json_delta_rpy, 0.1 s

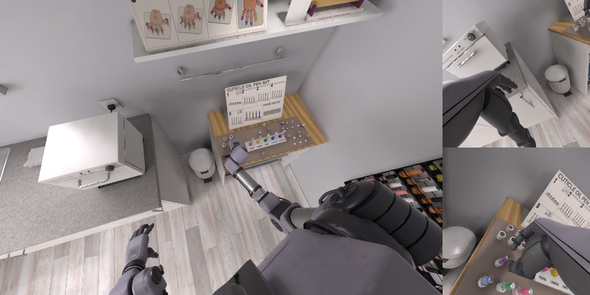R 440 -312 93, 0 0 -100, 84 -54 0, 10, tips 15 29 124, 22 64 125, 5 44 74, -11 40 66, -27 38 59. L 300 260 230, 0 0 -100, -97 26 0, 96, tips 15 12 123, 26 -105 124, 5 -106 125, -16 -106 122, -40 -102 103. Base. Camera 206 -37 960, 31 -25 -92, -63 -78 0

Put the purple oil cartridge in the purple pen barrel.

{"right": {"position": {"x": 0.0, "y": 0.1, "z": -3.0}}}
